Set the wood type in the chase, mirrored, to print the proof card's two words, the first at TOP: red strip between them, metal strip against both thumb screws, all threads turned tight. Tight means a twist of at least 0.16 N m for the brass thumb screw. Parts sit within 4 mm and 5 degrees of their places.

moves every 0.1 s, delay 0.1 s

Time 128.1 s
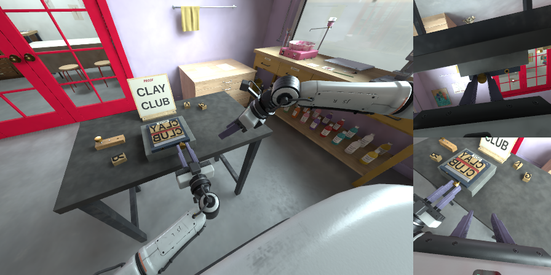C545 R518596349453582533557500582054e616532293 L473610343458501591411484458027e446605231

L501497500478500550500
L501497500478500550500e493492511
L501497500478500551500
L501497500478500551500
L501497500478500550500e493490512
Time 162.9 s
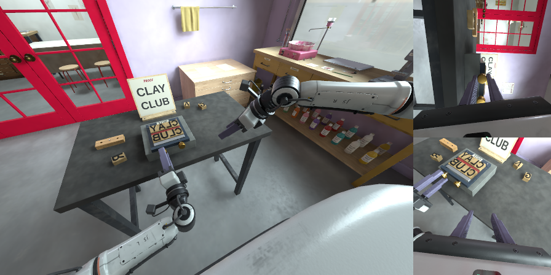C545 R518596349453582533557500582054e616532293 L454610335456500590492400496026e423601231

L501501500476499551500e494487516
L501501500475499551500
L501501500475500551500
L501501500475500551500e496484516
L501501500475499551500
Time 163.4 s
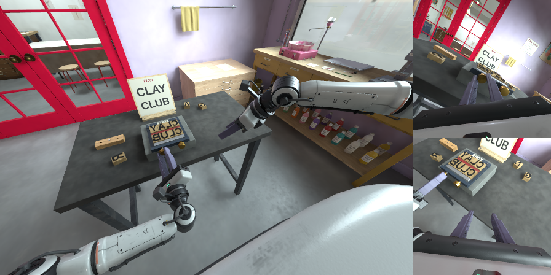C545 R518596349453582533557500582054e616532293 L454610335456499590569436533026e420594238

L501501500475499551500
L501501500475499551500e499482518
L501501500476499550500
L501501500479499544500
L501501500483499535511
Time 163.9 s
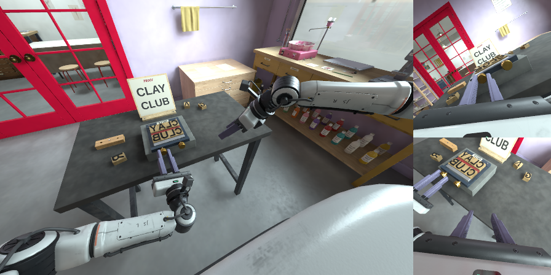C545 R518596349453582533557500582054e616532293 L454610335457498590580545539026e418584248

L501501500490500520500
hold
hold
L500500500502499497500
L500500500507499485500
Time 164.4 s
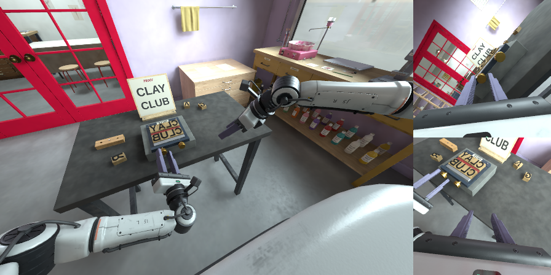C545 R518596349453582533557500582054e616532293 L454610335457499590566567532037e418581251

L500499501513500472500
L499500500519501460500e499513488
L500500500523501453500
L500500500524500450500
L500500500524500449500
